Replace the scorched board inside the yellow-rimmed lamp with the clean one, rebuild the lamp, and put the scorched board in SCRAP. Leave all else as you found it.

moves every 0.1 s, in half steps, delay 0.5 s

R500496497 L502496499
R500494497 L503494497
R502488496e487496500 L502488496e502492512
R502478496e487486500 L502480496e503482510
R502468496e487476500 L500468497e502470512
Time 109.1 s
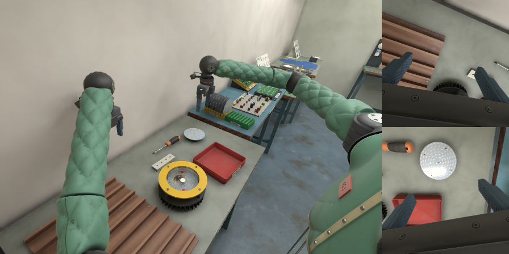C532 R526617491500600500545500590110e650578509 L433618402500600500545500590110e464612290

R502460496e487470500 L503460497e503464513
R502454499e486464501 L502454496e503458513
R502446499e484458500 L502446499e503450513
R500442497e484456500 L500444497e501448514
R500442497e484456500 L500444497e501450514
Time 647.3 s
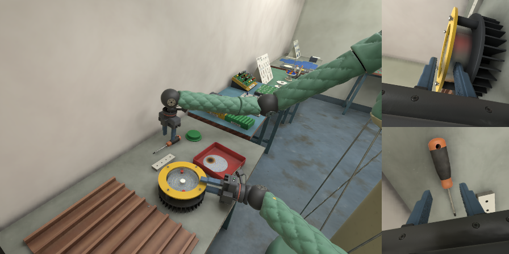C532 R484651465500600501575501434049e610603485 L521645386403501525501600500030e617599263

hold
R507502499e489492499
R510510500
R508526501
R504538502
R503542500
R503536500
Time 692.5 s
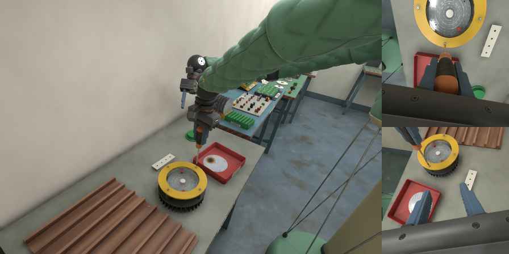C532 R506601451491570430401500513050e628574541 L517611405500600500428500570027e560485308

L502500499500604500500
L503500500500608500500e497530505
L504500499500606500500
L504500499500608500500e496528508
L504500499500606500500
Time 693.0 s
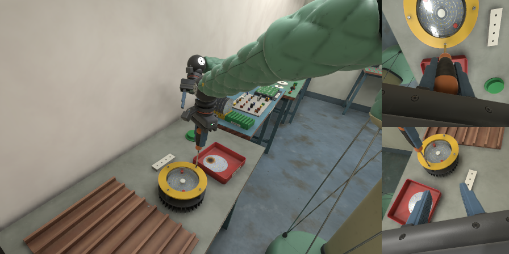C532 R506601451491570430401500514050e627574541 L517613405500600500466500594027e560492304

L504500499500606500500e496530508
L505500496502606499500
L505500496502608499500e498526504
L505500496500606500500
L504500499500606500500e498522510
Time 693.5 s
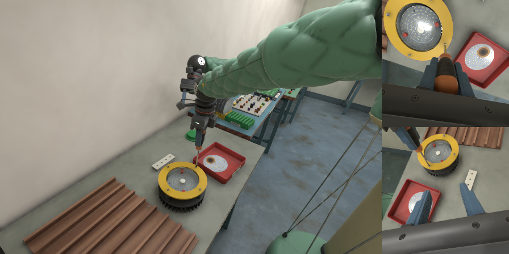C532 R506601451491570430401500514050e628574541 L517613405500600500558500581027e560496302

L503500497500608500500
L503500497500606500500e498524507
L505500496500606500500
L505500496500606500500e498524507
L503500497500606500500
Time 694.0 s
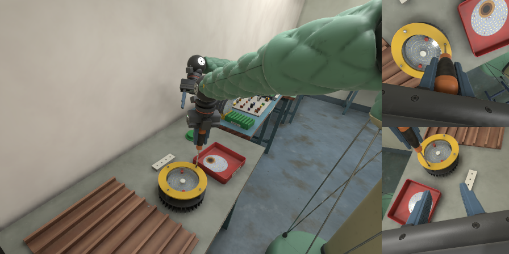C532 R506601451491570430401500514050e627574541 L518613405500600500600500499027e560498300

L502500496499606498500e498522510
L502500496499606498500
L502500496500606500500e498520510
L503500497500606500500
L502500496500608500500e497516513
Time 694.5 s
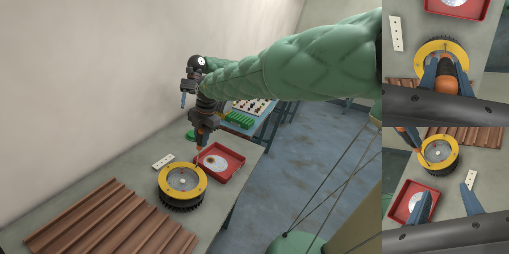C532 R506601451491570430401500514050e627575541 L518613405499600500557500418027e560501298

L502500496500606500500
L502498496500598500500
L503490497500560500500e498512510
L503482497499510498500
L503482497499456498500
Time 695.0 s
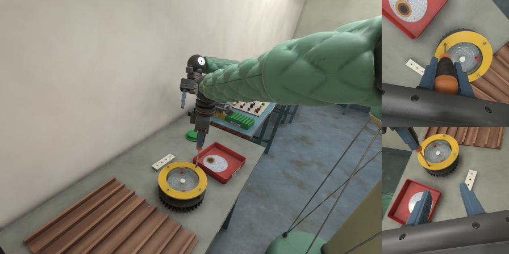C532 R506601451491570430401500514050e627574541 L518613405500600500465500406027e560502298

L504490499500414500500e497508515
L502494499500394500500e497502518
L502494499500392500500
L502494499500390500500e497504515
L503498497498390501500
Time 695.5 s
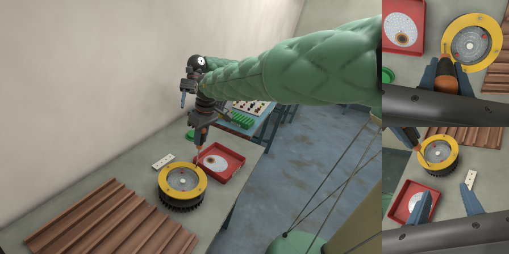C532 R506601451491570430401500513050e628574541 L518611405500600500437500422027e561502297

L503496497498392501500e495506522
L503496497500392500500
L503496500500390500500e497504518
L503498500500388500500
L500496500500390500500e497506518
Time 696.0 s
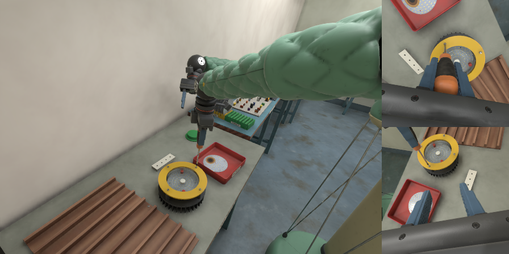C532 R506601451491570430401500514050e628574541 L518611405500600500529500404027e561500298

L502496499500392500500
L502496499500390500500e496500521
L503496497500390500500
L502496499500392500500e496500521
L502496499500392500500
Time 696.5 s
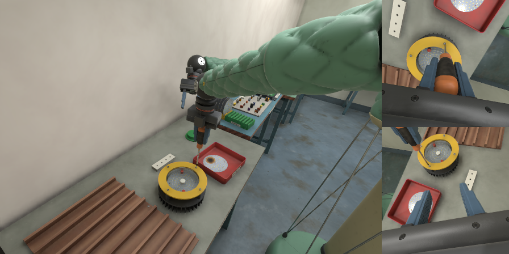C532 R506601451491570430401500514050e628574541 L518611405501600500596499471027e560498299

L500496497498390501500
L502498496500390500500e497504518
L500496497500390500500
L500494497500392500500e496500521
L502496496500388500500
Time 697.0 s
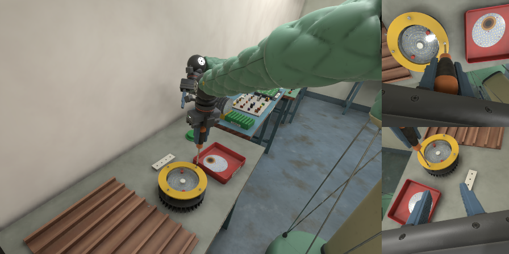C532 R506601451491570430401500514050e628574541 L518611405501600500583499556027e560495301

L503496497501390502500e496498524
L503498497500392500500
L503496497500398500500e496500527
L502498496500434500500
hold
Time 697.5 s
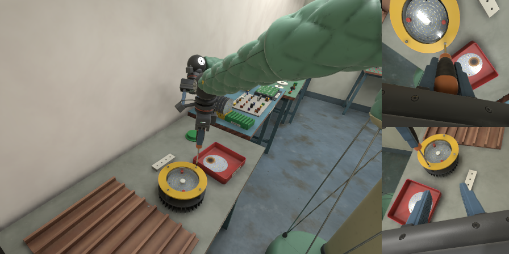C532 R506601451491570430401500514050e628574541 L517611405500600500488500599027e560491303

hold
hold
L503506497500504500500
L503514497498510501500
L503512497498520501500
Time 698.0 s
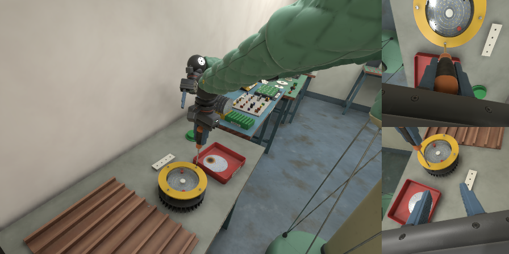C532 R506601451491570430401500514050e628574541 L517611405500600500428500569027e560488305

L503502497500534500500
L502500496500560500500e497528503
L503500497500582500500
L503500497500594500500e497528505
L503500497500594500500
L504500499500594500500e497528505
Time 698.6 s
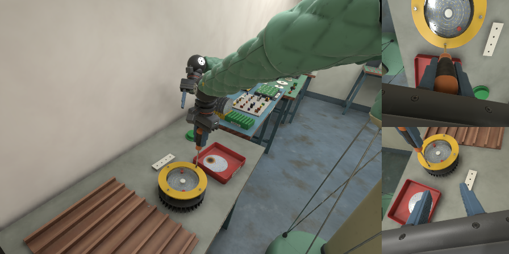C532 R506601451491570430401500514050e628574541 L517613405500600500435500576027e560490305

L504500499498594501500
L504500499500594500500
L503500497500592500500e497532505
L503500497500594500500
L503500497500586500500e496526511
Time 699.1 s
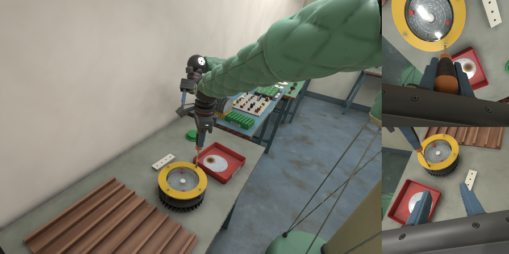C532 R506601451491570430401500514050e627574541 L517613405500600501504499600027e560493303

L503500497500554500500
L503500497500522500500
hold
hold
L503500497500544500500
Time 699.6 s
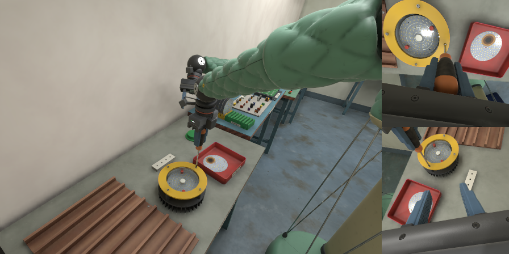C532 R506601451491570430401500514050e627574541 L517613405500600500578500563027e560496301

L503500497500590500500e496526511
L505500496500612500500
L503500497500608500500e498524507
L503500497500568500500
hold
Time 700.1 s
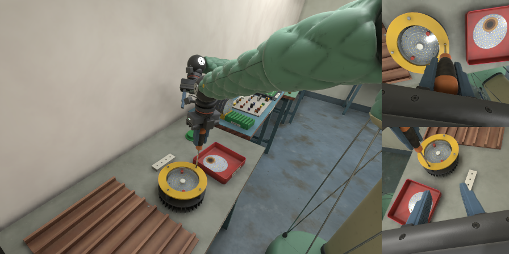C532 R506601451491570430401500514050e627574541 L517613405500600500589500546027e560497301

hold
hold
L503496497500494500500
L503492497500488500500
L503476497500490500500
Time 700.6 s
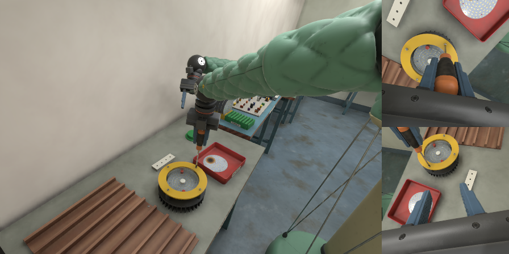C532 R506601451491570430401500514050e627574541 L518613405500600500596500471027e560499300

L504462492500492500500
L507470461500482500500e505490478
L510488427500468500500e511496453
L508496406500460500500e515498439
L509498403500460500500e516504438
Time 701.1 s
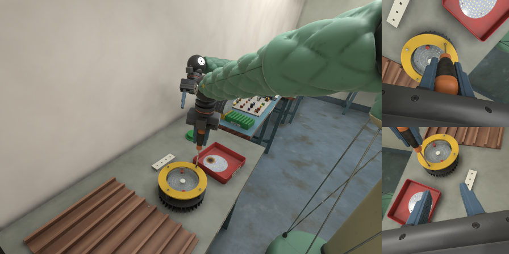C532 R506601451491570430401501514050e628574541 L518611405500600500597500475027e560498299

L508498406500460500500e519500438
L510500414500454500500e519504444
L507498445500434500500e510504471
L504498479499414498500e498506501
L503500497499404498500e493508516
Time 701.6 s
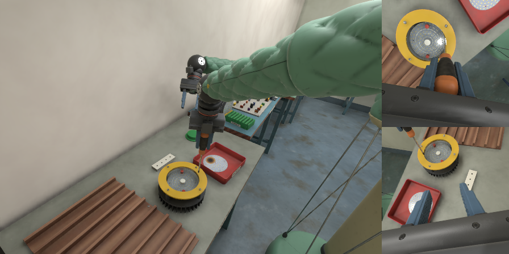C532 R506601451491570430401500514050e628574541 L519608388500600500600500502027e565493285

L503502500500402500500
L502502499501400502500e494506515
L502498496500400500500
L502496496500402500500e492504519
L502498496500400500500
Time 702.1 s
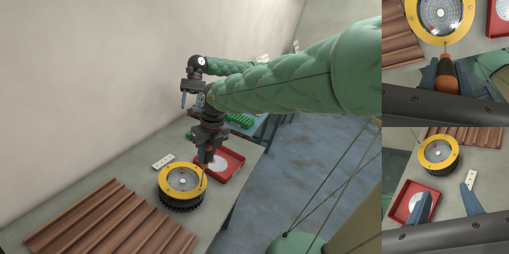C532 R506601451491570430401500514050e628574541 L520609377501600500579500561027e568491276

L502500499501400502500e493508516
L502500499500400500500e492504519
L502498499500400500500
L503498497500406500500e492506519
L503500497500440500500
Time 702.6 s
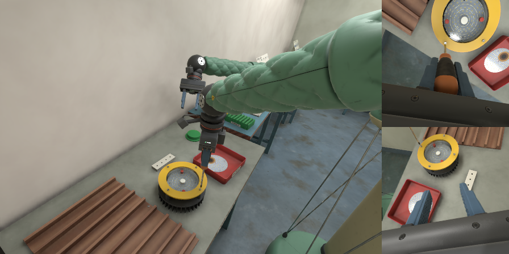C532 R506601451491570430401500513050e628574541 L520609376500600500510500599027e568489277

L503498497500478500500
hold
hold
L500496497501462502500e496536498
L499496496500424503500e497546493
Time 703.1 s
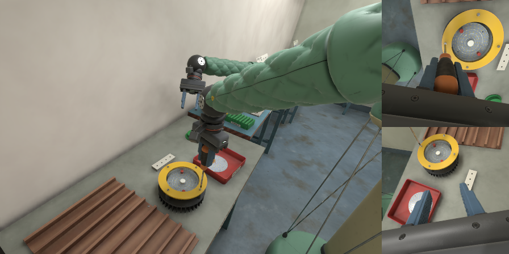C532 R506601451491570430401500514050e628574541 L520610376500600500431500572027e567487279

L501498494500408500500
L502496496500412500500e494510512
L503502497500442500500
L503504500
L502508499500500500500
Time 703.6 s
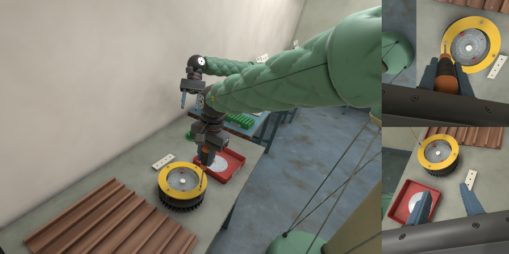C532 R506601451491570430401500514050e628574541 L520610376500600500413500549027e568490277

L503508497500510500500
L502504496500522500500
L502500496501536502500
L502500496500566500500e495520507
L503500497500592500500e493518513
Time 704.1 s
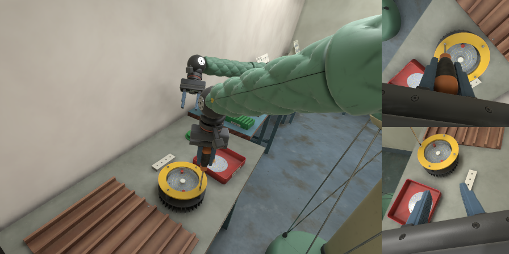C532 R506601451491570430401500514050e628574541 L520612376500600500400500509027e567491278

L503500500500604500500
L503500500500610500500e495520509
L503500497500610500500
L503500497500610500500e495524507
L503500497500610500500e495520509
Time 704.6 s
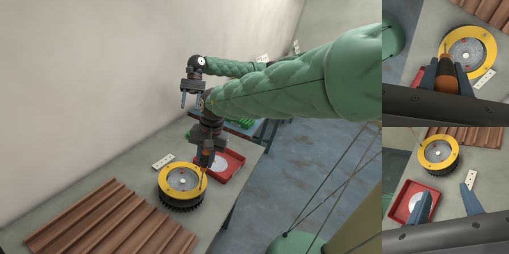C532 R506601451491570430401500514050e628574541 L520612376500600500415500552027e567492277

L504500499500612500500
L504500499500608500500e495520509
L504500499500610500500
L504500499500610500500e495518509
L504500499500610500500
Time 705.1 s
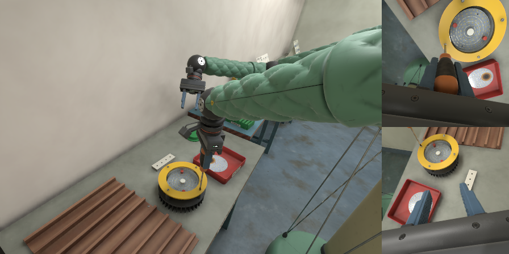C532 R506601451491570430401500514050e628574541 L520612376500600500497500600027e568494276

L503500497500610500500e493520513
L503500497500610500500
L505500496500610500500e494514512
L505500496500608500500
L503500497499608498500e494516512
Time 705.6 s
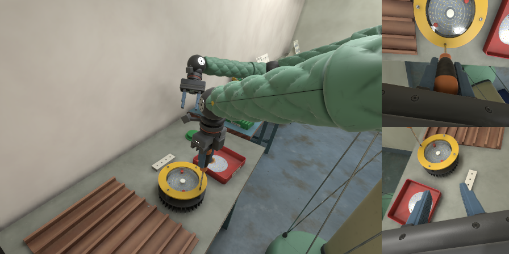C532 R506601451491570430401500514050e628574541 L520612377500600500581500558027e568496275

L503500497499610498500
L505500496500610500500e495516509
L505500496500610500500
L505500496500610500500e494514512
L503500497500610500500
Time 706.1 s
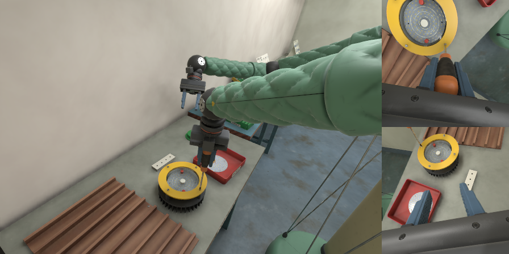C532 R506601451491570430401500514050e627574541 L520612377500600500594500465027e568497274

L503500497499610498500e494514512
L502500496499606498500
L502500496500608500500e495518509
L502500496500602500500
L503490497500560500500e494508512
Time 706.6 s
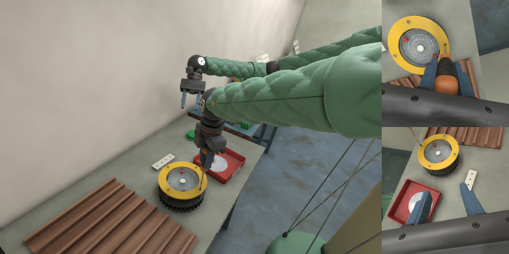C532 R506601451491570430401500513050e627575541 L520612376500600500521500402027e568498274

L503482497500512500500e496498511
L503482497500454500500e494500515
L504490499500412500500e494506512
L502494499500394500500e494506512
L502496499500392500500
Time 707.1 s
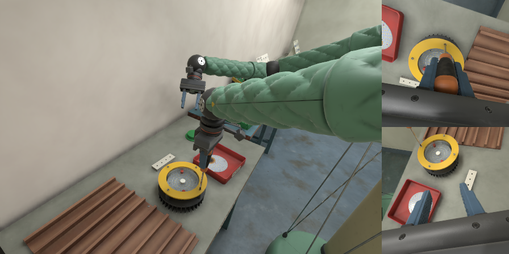C532 R506601451491570430401500514050e628574541 L520612376500600500441500420027e568499273

L503498497500390500500e494510512
L503496497500390500500
L502496499500390500500e493508516
L502496499500392500500
L502496499500390500500e492504519
